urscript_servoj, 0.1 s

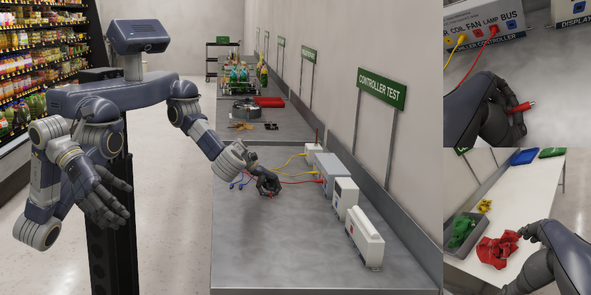R joints 89 56 -24 114 70 -102 64, 383 -446 317, 58 52 -63, 59 -80 -11, 96, tips 15 -12 123, 21 106 124, 4 106 125, -13 107 122, -28 104 102. L joints -19 63 119 118 -10 -81 -61, 361 404 -4, 26 -24 -93, -67 -74 0, 0, tips 18 -35 106, 19 -57 108, 7 -44 65, -10 -41 59, -21 -40 54. Torso joints 570. Base. Camera 982 -1080 706, -47 83 -30, 87 50 1
servoj([1.5521, 0.9809, -0.4176, 1.9897, 1.2279, -1.7753, 1.1161]) # right
rq_move(0) # right
set_thumb([0.015, -0.012, 0.123]) # right
set_index([0.021, 0.106, 0.124]) # right
set_middle([0.004, 0.106, 0.125]) # right
set_ring([-0.013, 0.107, 0.122]) # right
set_little([-0.028, 0.104, 0.102]) # right
servoj([-0.3364, 1.1009, 2.0735, 2.0593, -0.1784, -1.4076, -1.0710]) # left
rq_move(255) # left
set_thumb([0.018, -0.035, 0.106]) # left
set_index([0.019, -0.057, 0.108]) # left
set_middle([0.007, -0.044, 0.065]) # left
set_ring([-0.010, -0.041, 0.059]) # left
set_little([-0.021, -0.040, 0.054]) # left
set_torso([0.570])
set_base([0.000, 0.000, 0.0000])

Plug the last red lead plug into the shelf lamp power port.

servoj([-0.3375, 1.1039, 2.0693, 2.0646, -0.1830, -1.4113, -1.0683]) # left
set_thumb([0.019, -0.044, 0.102]) # left
set_index([0.021, -0.048, 0.103]) # left
set_middle([0.007, -0.045, 0.063]) # left
set_ring([-0.010, -0.042, 0.057]) # left
set_little([-0.021, -0.041, 0.052]) # left
